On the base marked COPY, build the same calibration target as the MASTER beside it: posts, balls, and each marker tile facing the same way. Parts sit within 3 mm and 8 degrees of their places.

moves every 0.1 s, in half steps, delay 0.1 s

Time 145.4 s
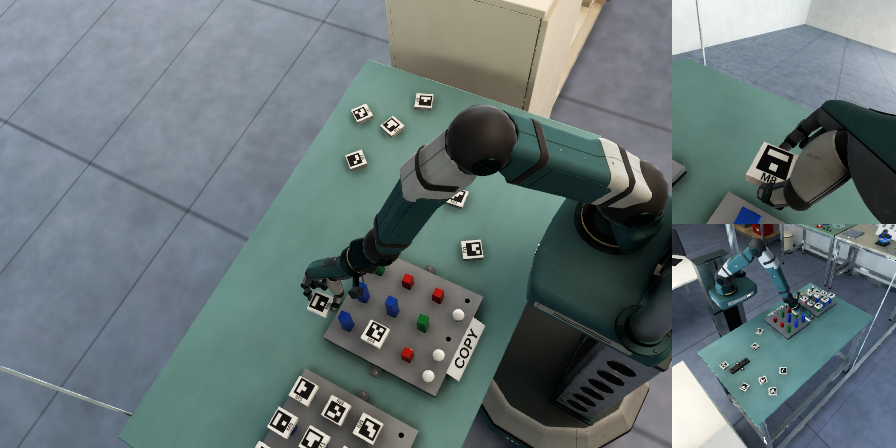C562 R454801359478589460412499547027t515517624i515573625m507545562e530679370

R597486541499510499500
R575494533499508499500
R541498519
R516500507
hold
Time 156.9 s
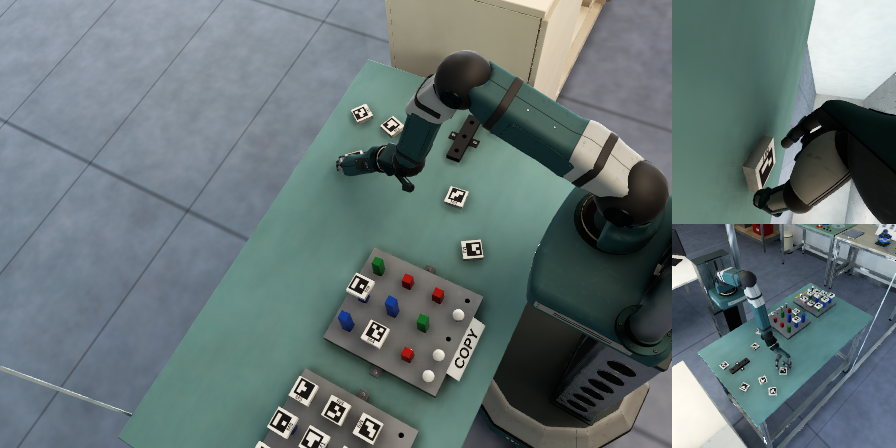C562 R468822462484567573402500479039t515510624i515584625m506544574e529701417

R501520504i500495500
R500516503t500504500i500495500
R500510500t500503500i500495500
Rt500503500i500495500
Rt500504500i499500500
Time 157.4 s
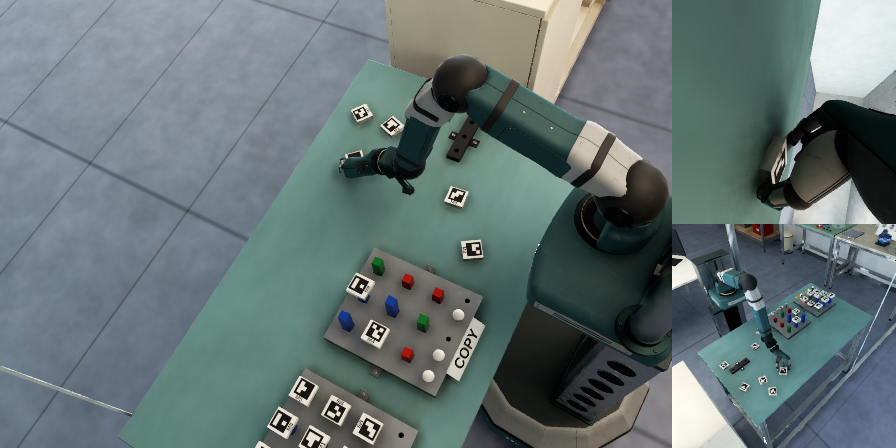C562 R469826463485567573402500480028t515517624i515576625m506544574e528704418

Rt500503500i500497500
Rt501506499i501493499m500500497
R500500500496502499500t501508499i501490499
R500498503483510497500m500500497
R497496506467520496500t501509499i501490499m500500497
R496496507453532496500i501490498m500500497
R494496508446540497500m500500497
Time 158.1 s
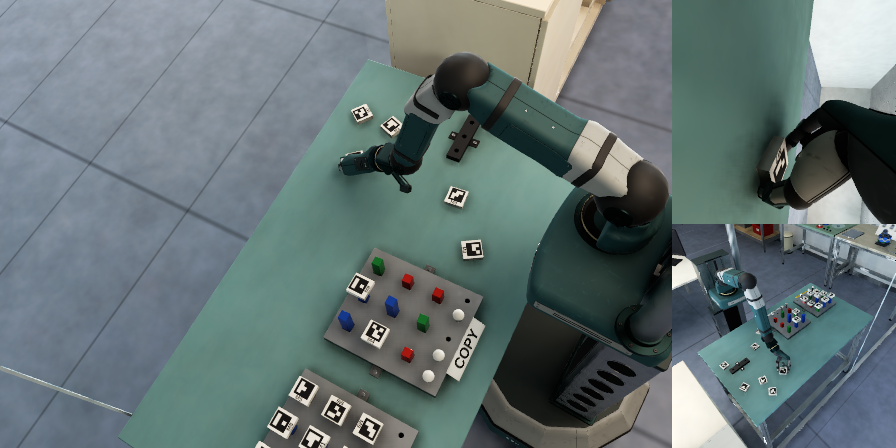C562 R469826463490575565401499486026t514518624i515574626m506544570e529702418

R496498510445546501500
R497498508450550504500t503510499m500500497
R499500507460544506500
R500498506475532506500
R500488500496504501500i501491499m500500497
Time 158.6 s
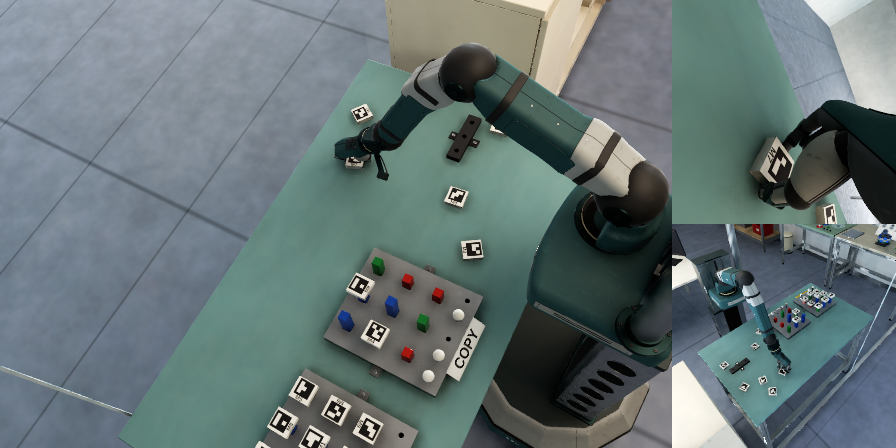C562 R468826464507596527403500525026t514518624i515574625m506544566e532699419

R500478497518478496500
R500474492538456493500
R503480489550448493500m500501499
R501488493538462496500
hold
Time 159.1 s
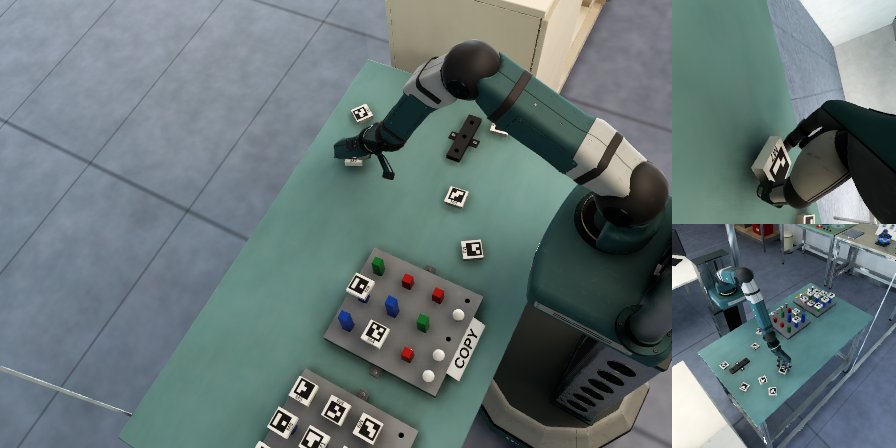C562 R468821463502589545400500506026t516518625i515574625m506544563e532696417

R500500500
hold
hold
hold
R507484470500496500500
R514470438500492500500
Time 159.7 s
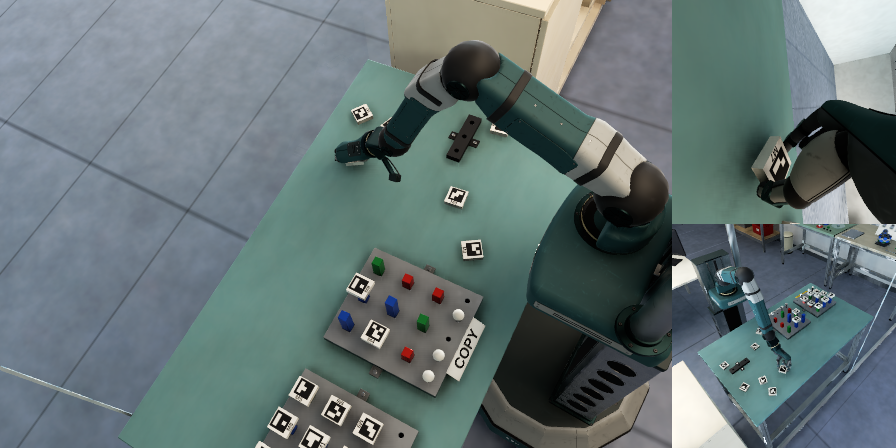C562 R468820463500586551400500499026t516518625i515574625m506545563e532695417

R520462404500486500500t499509498
R524468383500482500500
R527470371500480500500
R529470370500478500500
R529470370499476499500
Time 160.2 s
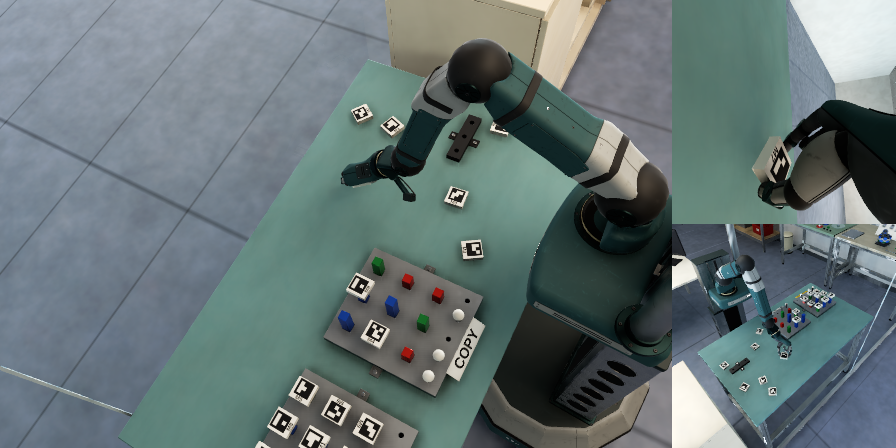C562 R473812439493586551401500486026t514518624i515574625m506545563e534683405

R527470369499476499500
R527470369499474499500
R527470369500472500500
R526470367500470500500
R527470366499470499500
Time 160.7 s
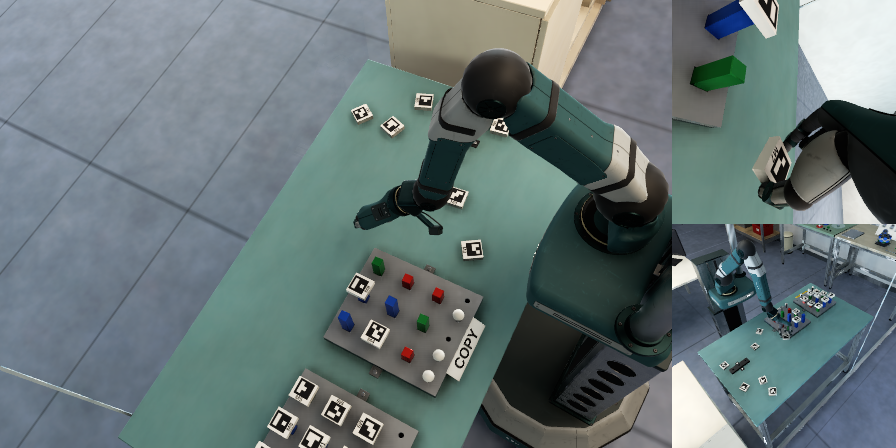C562 R480804406482585549407500464026t514518624i515574625m506545563e538672389

R527468366499470499500
R529470367499468499500
R529480364499466499500
R527492363500464500500
R529500362499464501500
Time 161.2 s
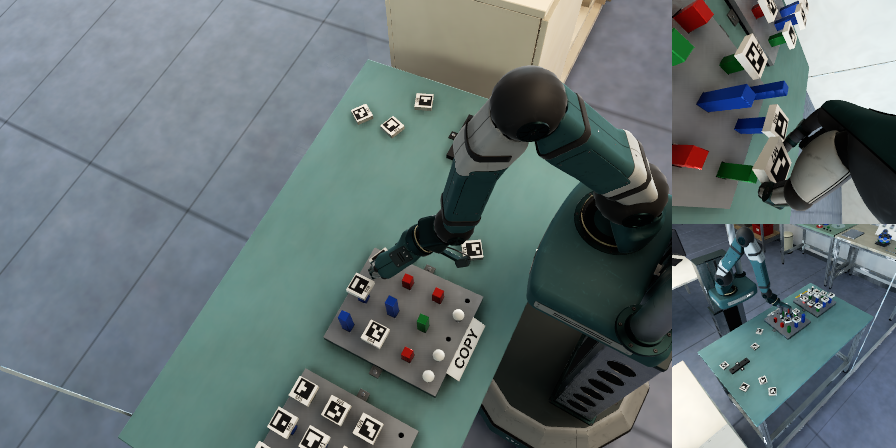C562 R487797373470586542420501440026t514518624i515574625m506545563e545664372

R529508362497464500500
R530528366499466499500
R526546376499468499500
R522550397499474499500
R517542421500480500500
